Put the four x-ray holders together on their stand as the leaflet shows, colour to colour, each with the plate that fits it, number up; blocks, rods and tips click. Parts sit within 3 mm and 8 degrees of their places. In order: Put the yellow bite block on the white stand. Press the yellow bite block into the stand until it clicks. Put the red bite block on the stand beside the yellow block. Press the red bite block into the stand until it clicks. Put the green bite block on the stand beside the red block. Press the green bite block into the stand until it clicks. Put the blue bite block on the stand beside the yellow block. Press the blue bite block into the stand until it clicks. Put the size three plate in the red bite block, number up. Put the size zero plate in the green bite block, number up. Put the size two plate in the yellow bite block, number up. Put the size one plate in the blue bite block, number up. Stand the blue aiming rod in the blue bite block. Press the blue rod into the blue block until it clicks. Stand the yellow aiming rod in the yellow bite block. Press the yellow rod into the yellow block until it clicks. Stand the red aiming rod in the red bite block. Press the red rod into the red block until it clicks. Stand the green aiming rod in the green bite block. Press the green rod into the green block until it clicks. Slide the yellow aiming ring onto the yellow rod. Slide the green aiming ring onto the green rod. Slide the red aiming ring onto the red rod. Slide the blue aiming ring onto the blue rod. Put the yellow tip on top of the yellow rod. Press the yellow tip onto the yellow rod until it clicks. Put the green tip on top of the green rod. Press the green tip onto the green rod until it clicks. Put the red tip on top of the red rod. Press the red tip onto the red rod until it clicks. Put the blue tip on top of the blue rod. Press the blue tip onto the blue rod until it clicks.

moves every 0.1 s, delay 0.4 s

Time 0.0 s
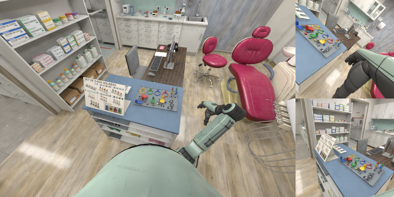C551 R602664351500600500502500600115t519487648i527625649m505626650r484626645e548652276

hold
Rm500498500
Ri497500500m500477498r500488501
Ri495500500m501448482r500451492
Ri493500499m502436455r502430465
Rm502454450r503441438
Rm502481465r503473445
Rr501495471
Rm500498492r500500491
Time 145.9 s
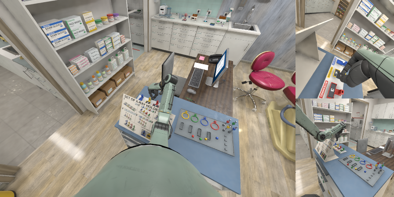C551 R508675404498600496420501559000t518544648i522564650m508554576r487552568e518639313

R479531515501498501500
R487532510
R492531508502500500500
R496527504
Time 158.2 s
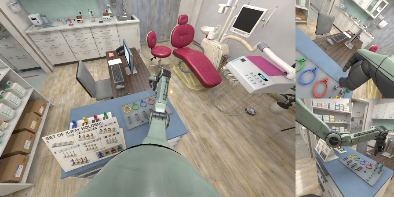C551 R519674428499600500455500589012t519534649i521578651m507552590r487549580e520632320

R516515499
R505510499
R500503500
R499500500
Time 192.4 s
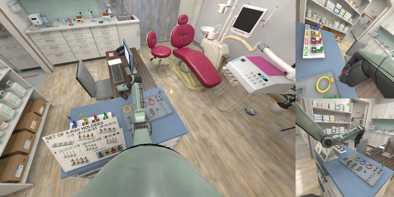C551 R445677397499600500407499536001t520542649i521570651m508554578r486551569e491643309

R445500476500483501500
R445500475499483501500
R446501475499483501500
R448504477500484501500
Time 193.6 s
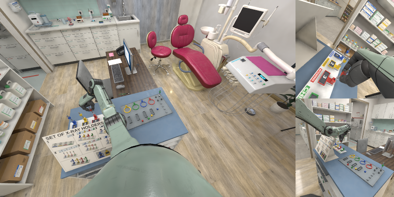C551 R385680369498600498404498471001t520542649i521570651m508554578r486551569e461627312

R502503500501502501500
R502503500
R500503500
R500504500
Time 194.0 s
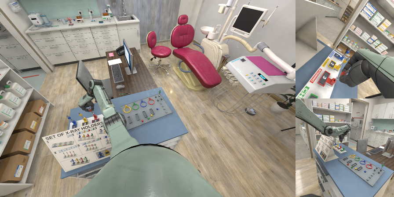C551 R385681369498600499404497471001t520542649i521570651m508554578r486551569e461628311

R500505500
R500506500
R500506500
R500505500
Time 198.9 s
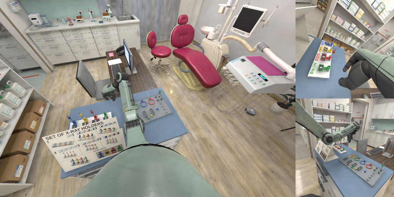C551 R432668390493600501401493515013t519534649i520578650m508552589r486548580e487640311

R554502524501516501500
R554503524501516500500
R553503524501516500500
R553504524501516500500
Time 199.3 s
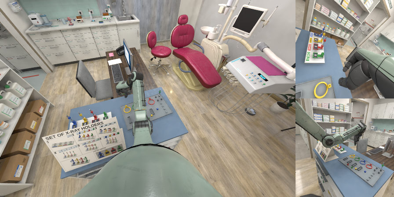C551 R456668401492600503408491539013t519534649i520578650m508552589r486548580e498642311

R553504524501516500500
R554504524501516501500
R554504524501516500500
R554506524502516500500
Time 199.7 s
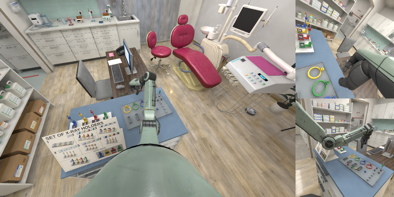C551 R479670412492599505421490560013t519534649i520578650m508552589r486548580e508641313

R553507525502516500500
R553508524502516500500
R552509523502516500500
R549512522501515500500
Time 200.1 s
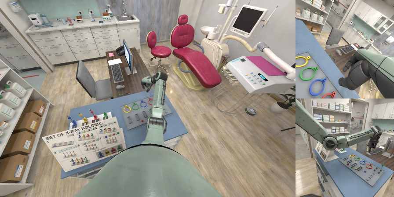C551 R503672423492599508438488577013t519534649i520578650m508552589r486548580e517637315

R542513520501513499500
R528515513502509499500
R513515507502505499500
R504509503
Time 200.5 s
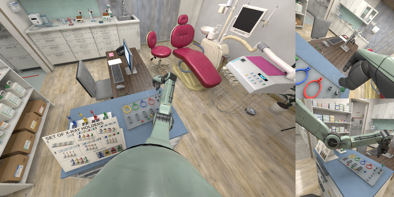C551 R526676434492599511458487590013t519534649i520578650m508552589r486548580e525631320

hold
hold
R500501500
hold
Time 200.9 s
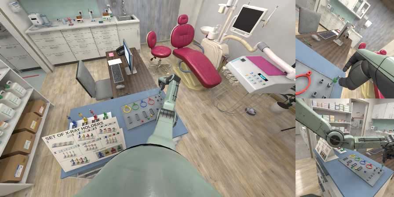C551 R534682438494599513466486593013t519534649i520578650m508552589r486548580e528628322

R500501500
R498508500
R497518499499500500500
R498524499
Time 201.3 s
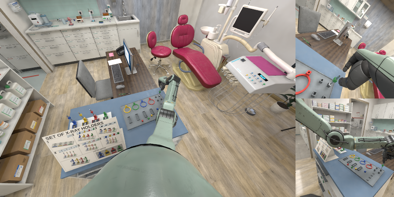C551 R534682438494599513466486593013t519534649i520578650m508552589r486548580e528628322

R499525500
R499522500
R499516500
R500508500
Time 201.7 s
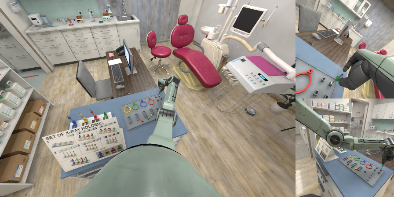C551 R534689438495599512466487593013t519534649i520578650m508552589r486548580e528627322

hold
hold
R500500500
Rt500503499
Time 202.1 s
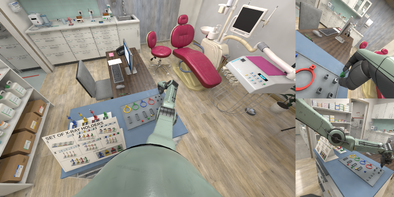C551 R533696438494599512466487593013t519534649i520578650m508552589r486548580e528625324

Rt500507499i500496500
Rt500506500
hold
Rt500504500i500496500
Rt500505500
Rt500505500i500496500
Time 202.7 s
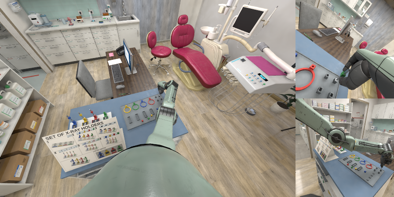C551 R533696438495599512466486593006t519539649i521576650m508552589r486548580e528625324

Rt500501500i500499500
Rt501504498i501495498m500500498r500500498
Rt501505498i501494498m500499496r500500496
R500499500t501507498i501493498
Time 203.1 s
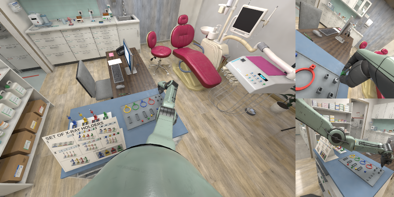C551 R533696438495599512466486593001t519542649i521573650m508552589r486548580e528625324

R500490500m500500496r500500496
R498481499500499500500m500500496r500500497
R490477495500496500500m500500496r500500497
R479477491500493500500m500500496r500501497
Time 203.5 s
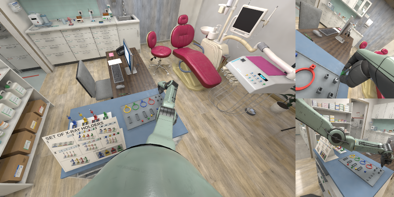C551 R533696438495599512466486593000t520542649i521572650m508551586r486548576e528625323

R464480484499488500500
R451483479499484500500m500501497r500501498
R446487476499482500500
R444490474499481501500m500501498r500501498
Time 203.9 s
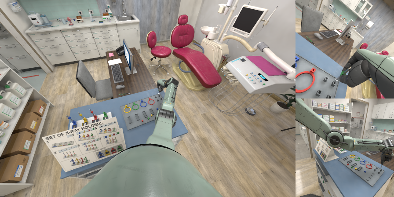C551 R529687436494599513461486591000t520542649i521571650m508552581r486549572e526630320

R444492474499480501500
R443493474499480501500
R443494475498481501500
R443495475498481500500
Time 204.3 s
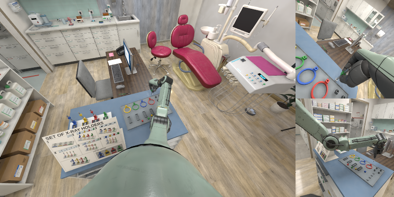C551 R507681425492599510439487578001t520543649i521571650m508553578r486550570e518638315

R442495475499480500500
R442496474499480501500
R443497474499481501500
R443498474499481500500
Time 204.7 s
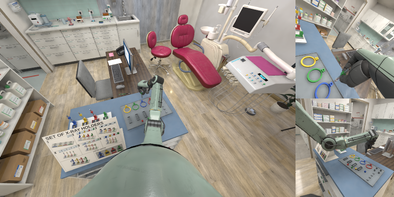C551 R482678413490599507419488558001t520543649i521571650m508553578r486551569e510641312

R443498474499480500500
R443498474499480500500
R443499474499481500500
R443500474499481501500
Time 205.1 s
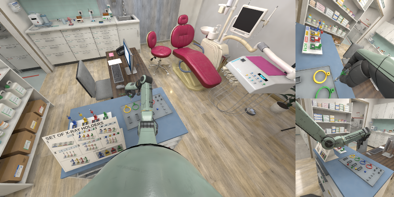C551 R458677402489599503406489532001t520543649i521571650m508553578r486551569e500642311

R443500475499481501500
R444501475500481500500
R447503476500482500500
R453505479500484500500
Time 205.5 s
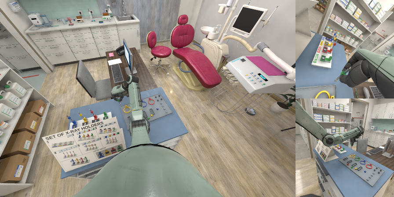C551 R433676390489599499401489504001t520543649i521571650m508553578r486551569e489640312

R468508485500489501500
R482510491500494501500
R493507497
hold
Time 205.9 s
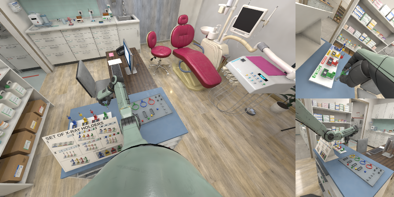C551 R410678379491600497403490477001t520543649i521571650m508553578r486551569e476634314

hold
hold
R502501500499501502500
R503503500498501503500
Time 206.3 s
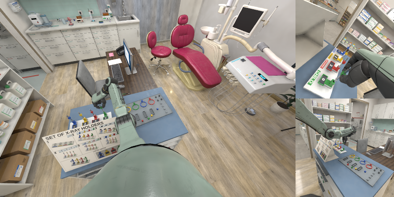C551 R405681377490599496405490471001t520543649i521571650m508553578r486551569e473632314

R502503500
R501503500
R500504500
R500505500
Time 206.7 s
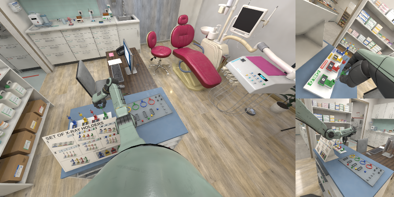C551 R405681377488599495405487472001t520543649i521571650m508553578r486551569e474633314

R500505500
R501506500
R501506500
R500505500
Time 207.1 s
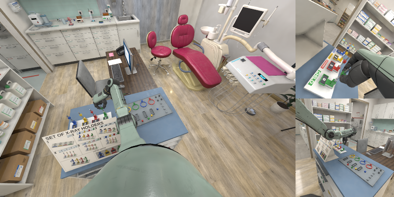C551 R406683377488599494405487472001t520543649i521571650m508553578r486551569e475633314

R500503500
hold
hold
hold
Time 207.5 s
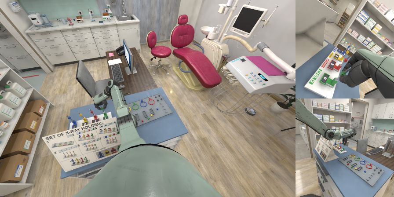C551 R406686377488599494405486472001t520543649i521571650m508553578r486551569e474633314

hold
Rt500506498i500496499
R500501500t500502500i500499500
Rt500499500i500501500
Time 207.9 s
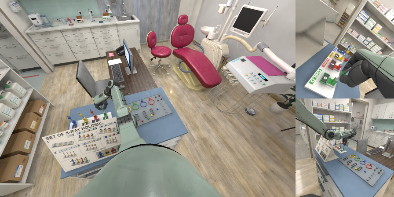C551 R406686377488599494405487472001t520543649i521571650m508553578r486551569e475633314

R500501500
R500500500t500499500i500501500
R500498500t500499500
R500489500t500497500i499503500
R500479500t500493500i499506500m500500502r500499503
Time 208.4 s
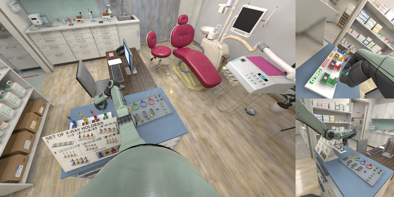C551 R406686377488599494405487472003t519541649i521573650m508553578r486551569e475633314

R503471500m500499506r500499506
R506470501i500502500m500499505r500498507
R511483503r500499506
R514497504m500500503r500499504
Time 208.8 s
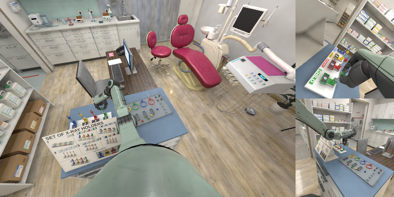C551 R406683377488599495405487473006t519539649i521575650m508553578r486551569e475633314

R509507502r500500503
R503510499
R500509498m499500503
R500510498
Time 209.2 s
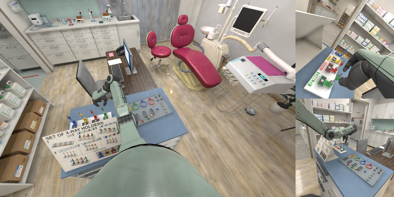C551 R409674378488599495405487473012t519534649i521579650m508552583r486548577e476633315

R500512499m500500503
R501513500i499501501m500501502
R501513501m500501502
hold
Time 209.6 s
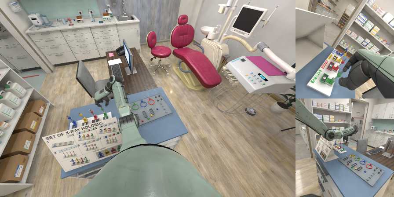C551 R410676378487599495405486472012t519534649i521578650m508552587r486548579e477634315

hold
R500504499t500499500i499501500
R501496500t500498500i499502500
R505490503502500498500
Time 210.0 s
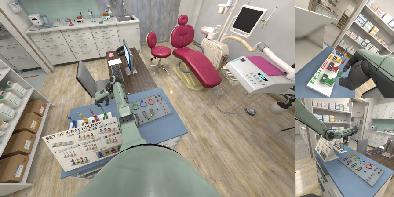C551 R410676378485599495405485472013t519534649i520579650m508552589r486548579e477633316

R512486507504500499500i500501500
R523493514506499500500
R533503520509498500500
R537512524510498499500
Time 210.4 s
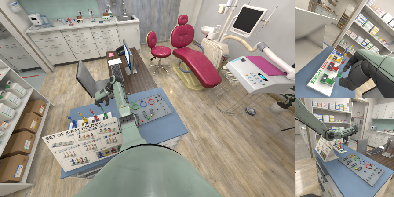C551 R411675377487599495405486472015t519533649i520580650m508553590r486548579e478634314

R537517524511499499500
R536520523511499500500
R535523521510499500500
R533528521510499500500
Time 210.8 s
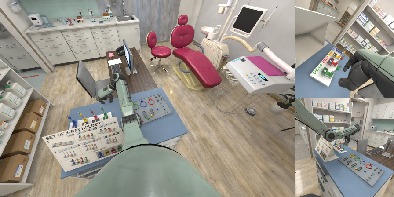C551 R422674386487599506405489469015t519532649i520580650m508553590r486548579e483635316

R530532520509499500500
R524537516507499500500
R518539511506499499500
R510532506504500499500
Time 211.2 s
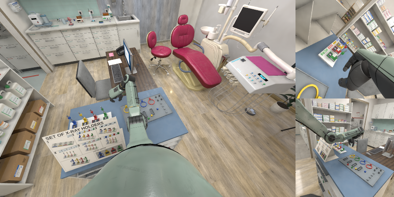C551 R438683396486597521406494467015t519532649i520580650m508553590r486548579e491637316

R504521502
R501510500501500500500
hold
hold
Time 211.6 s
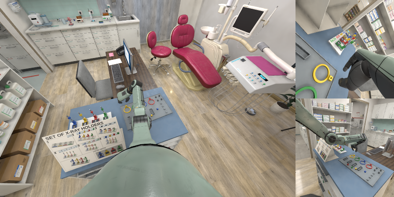C551 R447699403486595530407497465015t519532649i520580650m508553590r486548579e494636317

R499500500
hold
R500501500
R501504497
